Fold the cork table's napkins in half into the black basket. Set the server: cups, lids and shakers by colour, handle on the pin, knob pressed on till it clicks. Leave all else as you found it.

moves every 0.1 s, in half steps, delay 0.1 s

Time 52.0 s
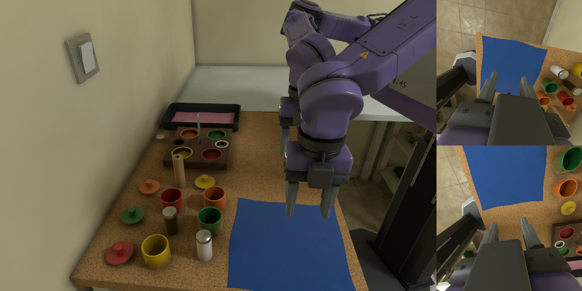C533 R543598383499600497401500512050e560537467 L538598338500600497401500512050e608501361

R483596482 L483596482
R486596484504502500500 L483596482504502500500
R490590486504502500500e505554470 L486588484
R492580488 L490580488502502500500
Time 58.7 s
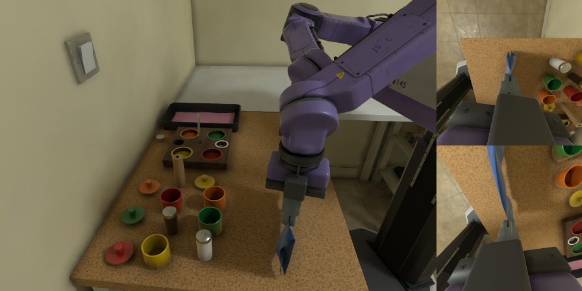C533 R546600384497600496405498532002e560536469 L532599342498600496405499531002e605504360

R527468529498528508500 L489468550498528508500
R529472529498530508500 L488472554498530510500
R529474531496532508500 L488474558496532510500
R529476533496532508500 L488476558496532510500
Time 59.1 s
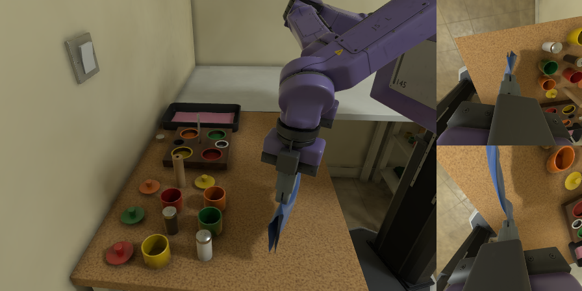C533 R550594389491600496412494547002e561528474 L530595351492600496412495547002e608501364

R529474533496532510500e513460532 L486474558496532510500
R529476531498530510500 L488474558498532510500
R527478529498528508500 L488476554498530510500
R523480525498526506500 L491480546498526508500
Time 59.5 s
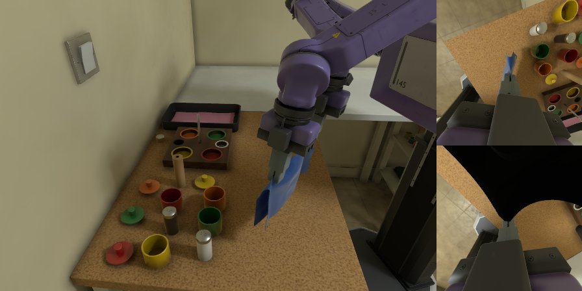C533 R554591394485599495421491561002e562523478 L527591359486599496421492561002e610499367

R519484519498520506500 L493484534498520506500
R512488514498514504500 L495488524498512504500
R508494508 L496494514
L498498506500504502500
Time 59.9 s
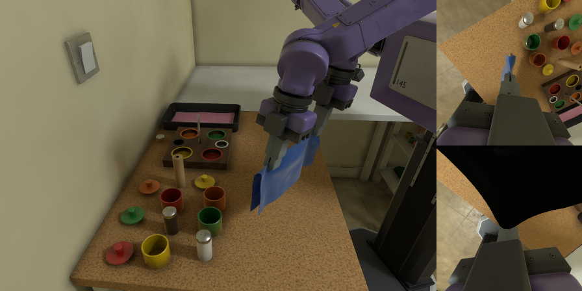C533 R557588397482598496429490570002e565517481 L526588365482598496429490569002e612497369

hold
hold
hold
hold
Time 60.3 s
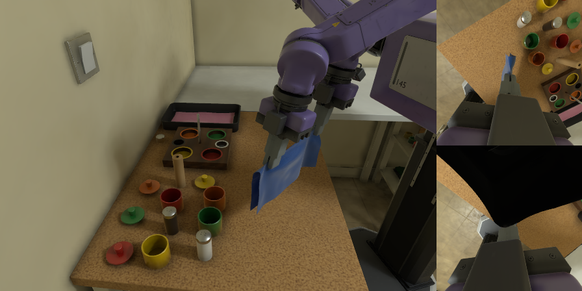C533 R557588397482598496429490570002e565517482 L526588366482598497430489570002e612497369

hold
B500500499
B501500493
B502500484
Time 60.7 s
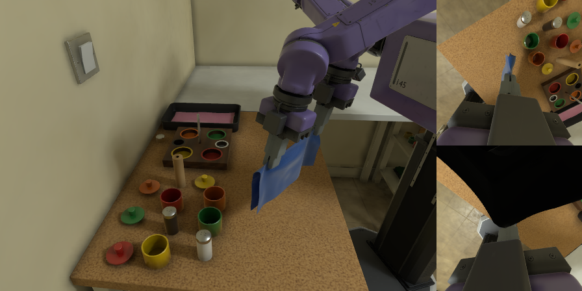C533 R557588397482598496429490570002e565517482 L526588366482598497430489570002e612497369

B503500472
R498500504 L498500504 B504500461
R498500504500502500500 B505500451
L498500504 B505500443
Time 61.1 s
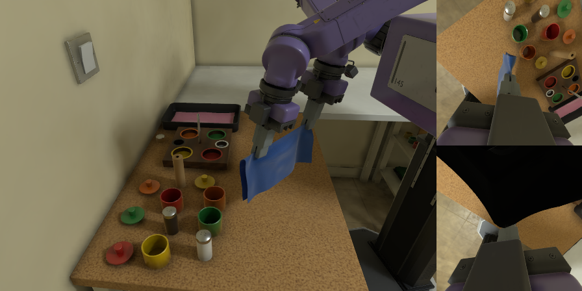C533 R553588408481598498437490577002e570517491 L518588380481598499438489577002e604497374

B506500436
L500500502 B507499429
R500498502 B508499424
B508499420
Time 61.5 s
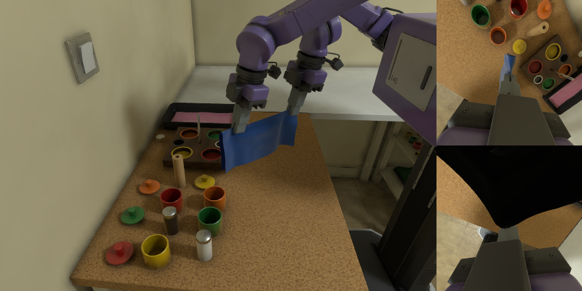C533 R548588430481598502455489588002e581517508 L508588410481598502454489588002e591497386

B508499418
R502500502 B508499417
L502498502 B508499418
B508499419
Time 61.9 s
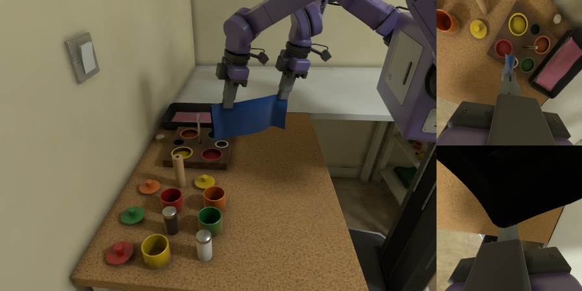C533 R548588457483598506477490597002e599517524 L505588446483598507477489597002e579497404

B508499422
B507499427
L500500498 B507499434
B506499441
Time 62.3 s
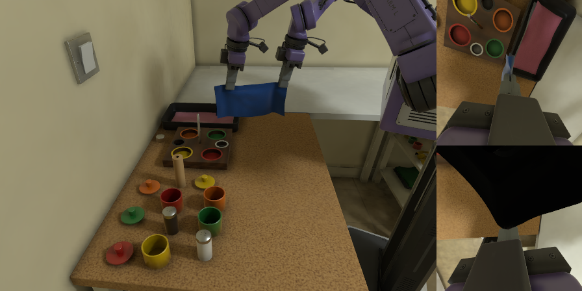C533 R552588477484598510496490599002e613517533 L508588476484598510496489599002e574497417

B505500449
B504500459
R500498496 L500498496 B503500468
B502500478
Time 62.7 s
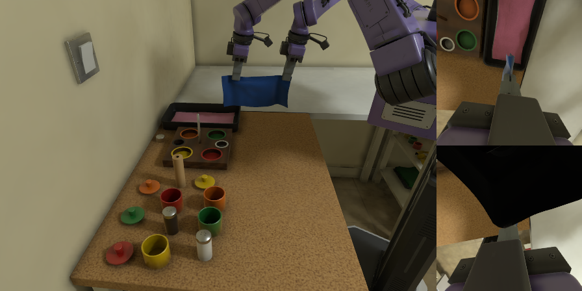C533 R559588493486598512511490599002e629517539 L514588497486598512510489599002e570497432

B501500489
R498500496 L498500496
hold
hold
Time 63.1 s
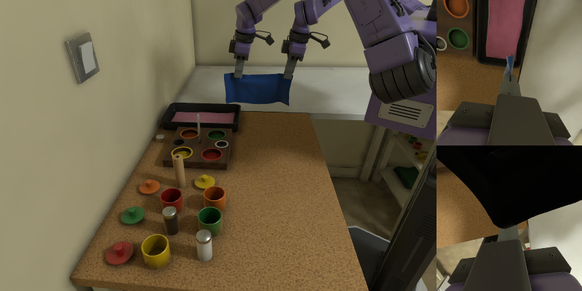C533 R559588494486598512513489599002e631517539 L515588500486598512512489599002e570497434

hold
hold
hold
hold
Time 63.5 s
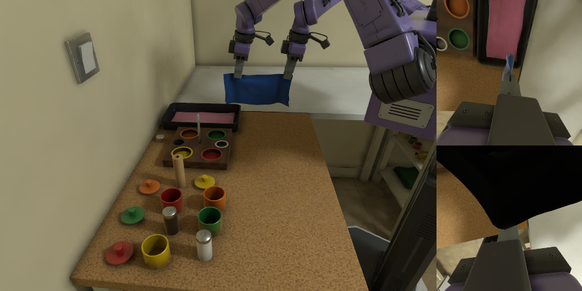C533 R559588494486598512513490599002e631517539 L515588500486598512512489599002e570497434

hold
hold
hold
hold
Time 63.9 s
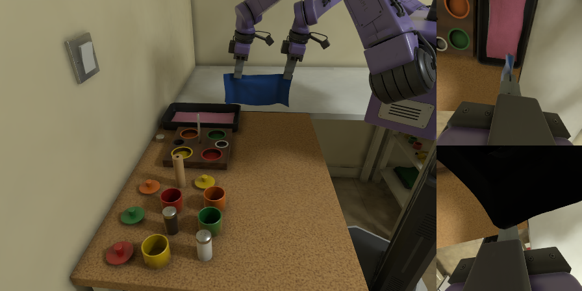C533 R559588494486598512513489599002e631517539 L515588499486598512512489599002e570497434

hold
hold
hold
hold
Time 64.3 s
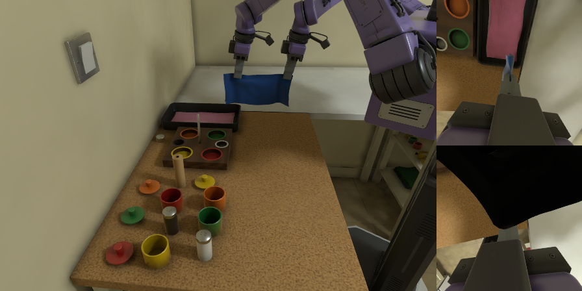C533 R559588494486598512513489599002e631517539 L515588499486598512512489599002e570497434

hold
hold
hold
hold
hold
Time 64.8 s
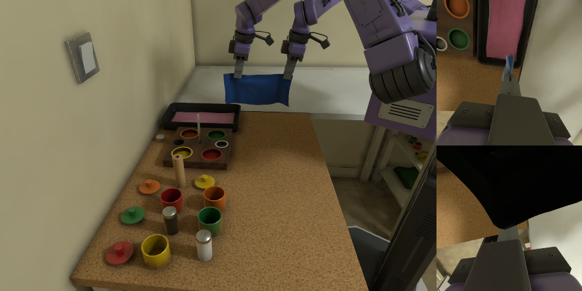C533 R559588494486598512513489599002e631517539 L515588499486598512512489599002e570497434

hold
hold
R490498506502500502500 L490498504502500502500
R480498513506498504500 L478498513506498504500
R461496525512498506500 L459496523512498506500
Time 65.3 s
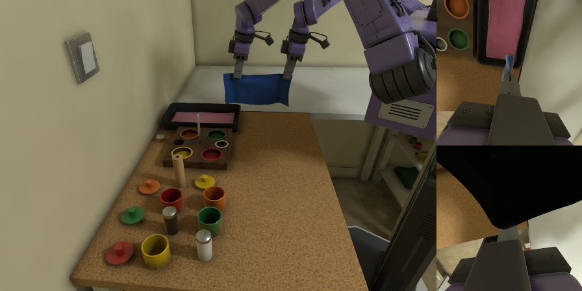C533 R559588494485598513513489599002e631517539 L514588500485598513512489599002e570497434

R443494534518496507500e475504481 L443496534518496507500
R429492542522496509500e469508477 L429494540522496509500
R421492546524496511500e467510475 L421492544524496511500
R419492548524496513500e467510473 L419490546524496513500
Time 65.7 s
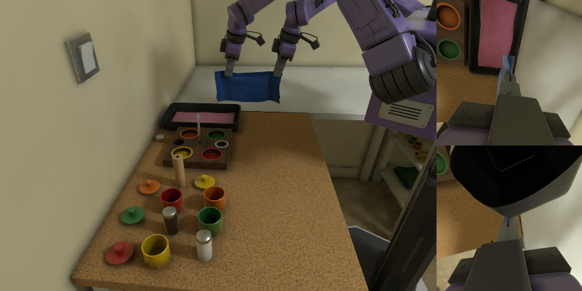C533 R547587501480595523511478597002e626518535 L503587506480595524511478597002e564501434

R419492550524496513500e467512473 L419490546524496513500
R421494548524494513500e467516473 L419494546524494513500
R419496548524494513500e467520473 L419498548524494513500
R419500548524494511500e465526473 L419502548524494513500
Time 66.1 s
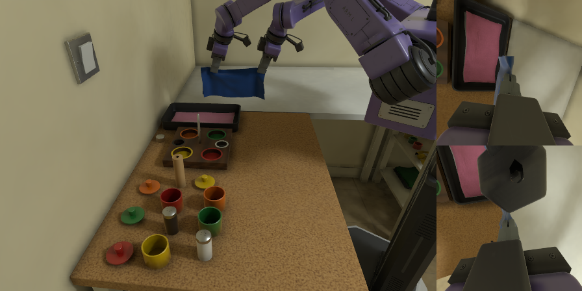C533 R536586508474590534510468594002e622519532 L492586513474590534510468594002e559505435

R419504550522494511500e465530475 L419502548522494513500
R421504548522494511500e465532475 L419504548522494513500
R423506548522494511500e467534473 L421506548522494511500
R427512544522494511500 L427514544522494509500
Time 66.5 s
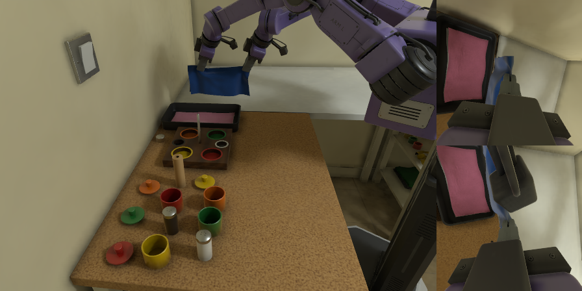C533 R522587516467584544510457590002e616524527 L478587521467584544510457590002e552514438

R435522540520494509500 L435522540520494509500
R449534531516496506500 L449534531516496508500
R465544523512498504500 L463544525512498506500
R480548515 L478548517
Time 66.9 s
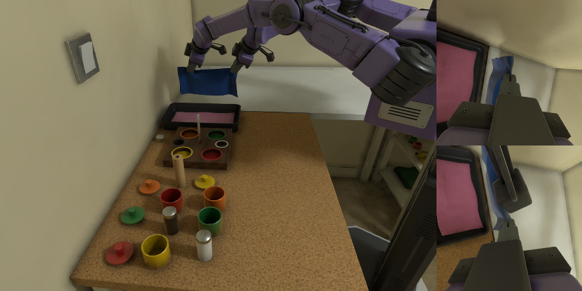C533 R511591522463577552509448585002e610530522 L468591527462577551509448585002e546527440

R490550506e488534496 L488550508
R496544498 L494544498
R500540488498500500500 L496538488498500500500
R499532476494500500500 L497530476494500500500
